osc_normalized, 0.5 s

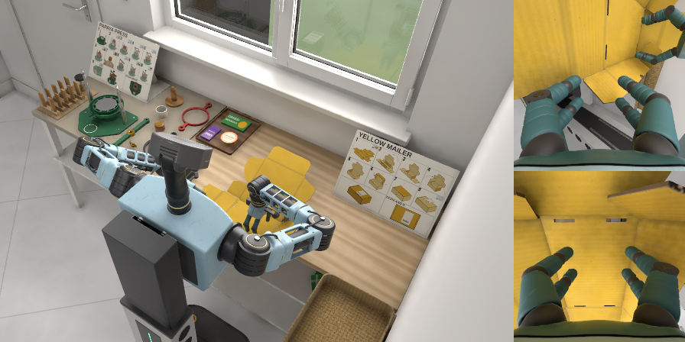R 410 -46 38, -1 -1 -100, -100 2 1, 70, tips 19 -43 131, 19 43 131, -19 43 131, -19 -43 131. L 344 182 47, -1 -79 -62, -1 -62 79, 49, tips 18 33 131, 19 -33 131, -19 -33 131, -19 33 131. Base. Camera -531 -607 1492, 59 36 -72, 55 -84 3

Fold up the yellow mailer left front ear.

[0.001, -0.002, -0.079, 0.000, 0.000, 0.000, -0.26, 0.000, 0.000, 0.000, 0.000, 0.000, 0.000, 0.000, 0.000, 0.000, 0.000, 0.000, 0.000, 0.043, -0.218, 0.030, 0.000, 0.000, 0.000, 0.11, 0.000, 0.000, 0.000, 0.000, 0.000, 0.000, 0.000, 0.000, 0.000, 0.000, 0.000, 0.000, 0.000, 0.000, 0.000]
